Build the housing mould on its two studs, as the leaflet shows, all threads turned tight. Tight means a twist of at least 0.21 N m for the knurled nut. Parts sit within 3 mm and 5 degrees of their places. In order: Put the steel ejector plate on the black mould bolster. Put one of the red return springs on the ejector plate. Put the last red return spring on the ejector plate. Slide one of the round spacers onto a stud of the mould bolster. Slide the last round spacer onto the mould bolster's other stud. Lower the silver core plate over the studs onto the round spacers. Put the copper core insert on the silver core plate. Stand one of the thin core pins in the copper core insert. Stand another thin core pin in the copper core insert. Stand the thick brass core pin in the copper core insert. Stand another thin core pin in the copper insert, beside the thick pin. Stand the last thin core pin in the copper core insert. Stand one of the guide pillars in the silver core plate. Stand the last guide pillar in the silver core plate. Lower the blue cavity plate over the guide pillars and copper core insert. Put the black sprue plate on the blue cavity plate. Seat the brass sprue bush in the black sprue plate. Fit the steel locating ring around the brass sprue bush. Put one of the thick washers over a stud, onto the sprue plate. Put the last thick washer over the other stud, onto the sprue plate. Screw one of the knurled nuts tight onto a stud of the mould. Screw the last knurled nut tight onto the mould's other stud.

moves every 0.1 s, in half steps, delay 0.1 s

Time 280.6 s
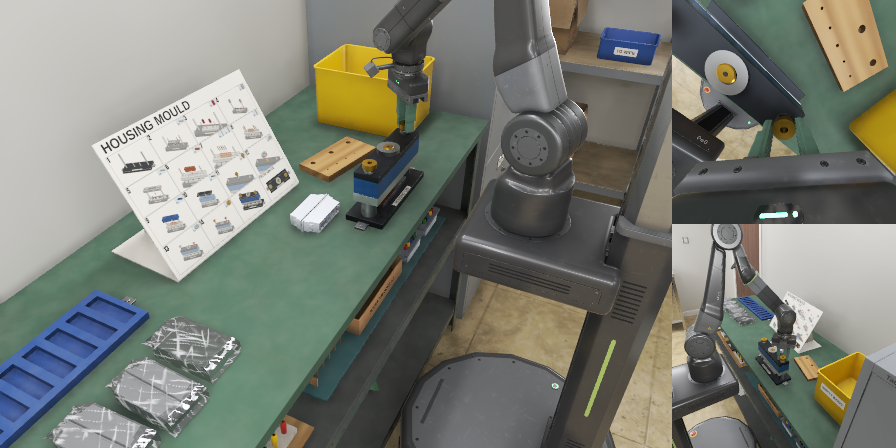C536 R537657560501600500485500599030e565524512

R500502500501608502512
R502502499501568502500
R502502499501526502500
hold
hold
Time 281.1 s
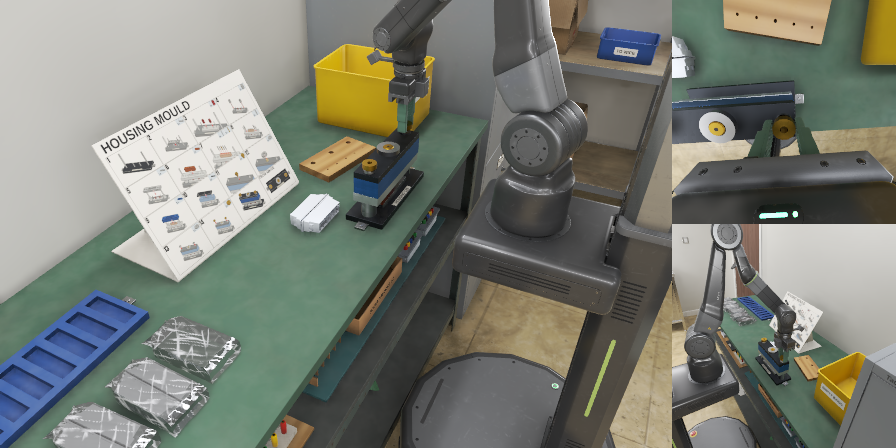C536 R537657560500600500547500588042e565524512

hold
hold
hold
R500498500500450500500
R502496499499400498500
R502498499499384498500
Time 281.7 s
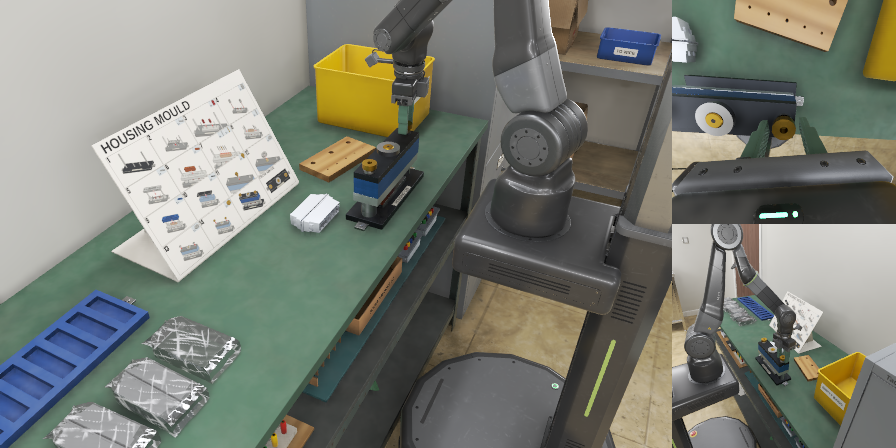C536 R537657560500600500511500599042e565524512

R500500497500384500500
R499500498500384500500
R502498499500384500500
R502498499500382500500
R502500499500382500500
